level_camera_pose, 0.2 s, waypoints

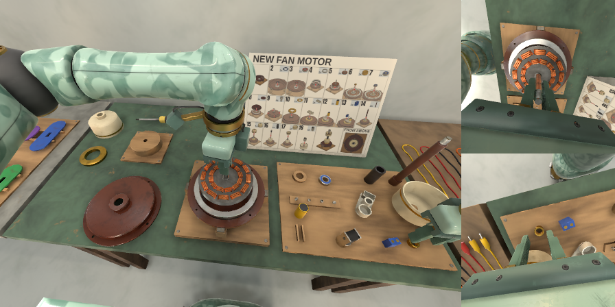R 446 453 126, 0 100 1, -99 0 10, 35. L -11 342 250, 0 100 0, 25 0 97, 14. Base. Head 6 50. Camera 494, 0 77 64, 100 0 0
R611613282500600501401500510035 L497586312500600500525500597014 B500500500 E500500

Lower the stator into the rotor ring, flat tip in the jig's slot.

R611613281 L497589312500600500524500597000
